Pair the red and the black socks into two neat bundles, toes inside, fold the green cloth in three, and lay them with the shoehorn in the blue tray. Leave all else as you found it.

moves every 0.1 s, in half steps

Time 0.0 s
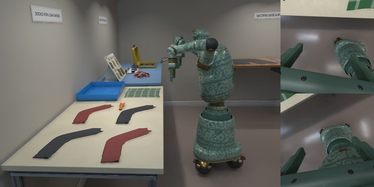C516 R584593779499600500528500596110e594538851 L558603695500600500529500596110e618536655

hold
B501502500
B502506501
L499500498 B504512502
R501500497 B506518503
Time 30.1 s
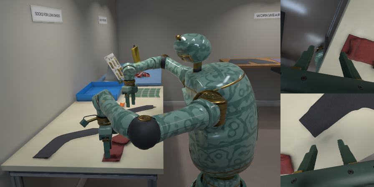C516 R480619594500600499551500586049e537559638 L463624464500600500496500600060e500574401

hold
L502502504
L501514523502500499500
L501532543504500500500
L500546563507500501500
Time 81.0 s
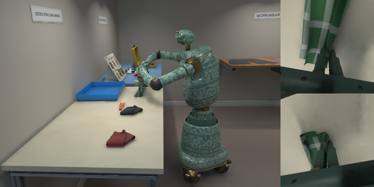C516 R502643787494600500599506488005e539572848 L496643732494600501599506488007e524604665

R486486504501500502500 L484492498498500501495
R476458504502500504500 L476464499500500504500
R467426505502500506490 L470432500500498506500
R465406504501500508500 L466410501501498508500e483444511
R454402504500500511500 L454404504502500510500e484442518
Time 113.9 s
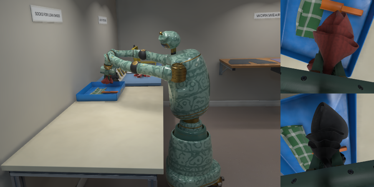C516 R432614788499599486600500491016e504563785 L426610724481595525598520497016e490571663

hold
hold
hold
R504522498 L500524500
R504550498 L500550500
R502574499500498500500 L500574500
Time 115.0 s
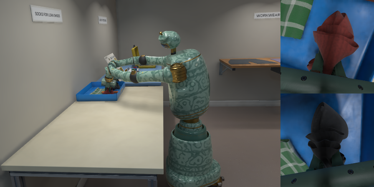C516 R432640788499599486600500492016e504576788 L426636724481595525598520497016e489588659

R502520499 L500520500
R502510499500500500523 L500510500500500500523
L500502500
R500500500500500500530 L500498500500500500530
R502498499 L502494499
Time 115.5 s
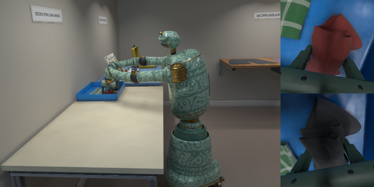C516 R432642788499599486600500491070e504577788 L426638724482595525598520497070e489588661

R502496499
hold
hold
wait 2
R503480501 L504472500
R504460500500500500503 L507444501500500500504
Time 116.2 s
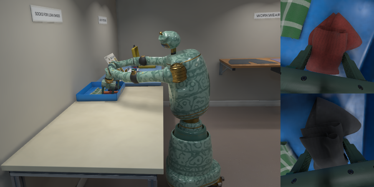C516 R432640788499599486600500491070e504576788 L426636724482595525598520497070e489588660

R508444499 L511420500
R510438498 L515410494500500500504
R512432497 L523416473497500499500e480480457
R515428494502498499506 L532430447496502495504
R526432480 L539456423493502494500
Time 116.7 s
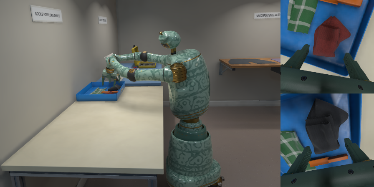C516 R434625787498599486600500491079e508567792 L430616720482595524598520497082e484583650

R540446466502500499505 L544480408492502492505
R549462458504502498500 L546494403492502490500
R555474451504500498505 L546494403490500491504
R556482448504500498500 L545494401489500489500
R558484447504500498505 L547492400489502489505
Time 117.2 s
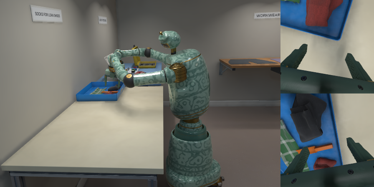C516 R445614777499599490600501492089e517560800 L441611695486597518599515494091e480587624

R558484447506500498500 L547492400492502490500
R557484445506500498505 L547492400492500490504
R557484445504500498500 L547492400491500489500
R558486447504500498505 L547492400489500489504
R556486448504500498500 L545492401490500491500
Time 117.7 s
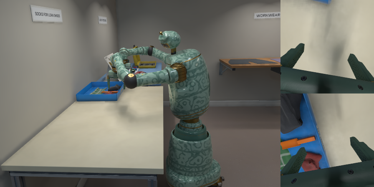C516 R461610761499600496600501491104e522557803 L453609666493599509599508492104e483581598

R554486449504500498504 L545492401492500490504
R550486453504500498500 L543492406492500490500
R545488457504500498500 L542492413492500490500
R537490465504500498500 L534494427492500492500
R528492473 L526494443495500493500
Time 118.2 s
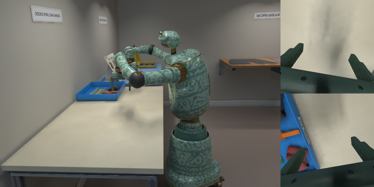C516 R474607749499600500600501491108e523554803 L463607642498600502600502492108e493575578

R516496487 L516498467
Re501494497
hold
R500498500 L500498500
L500498500498500501500
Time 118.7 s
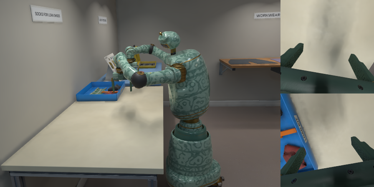C516 R475606748500600500600500491108e523553802 L465607638500600501600500492108e495575575

hold
hold
hold
L502498499
hold
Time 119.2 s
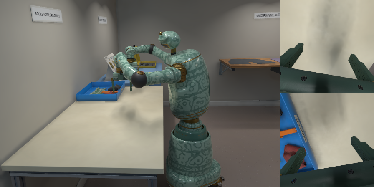C516 R475606747500600500600500491108e523553802 L465607638500600500600500492108e495574576

hold
hold
hold
hold
hold
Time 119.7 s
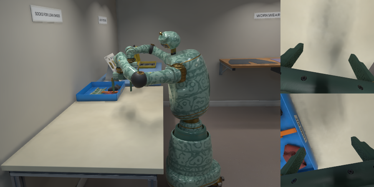C516 R475606747500600500600500491108e523553802 L465607638500600500600500492108e495574576

done
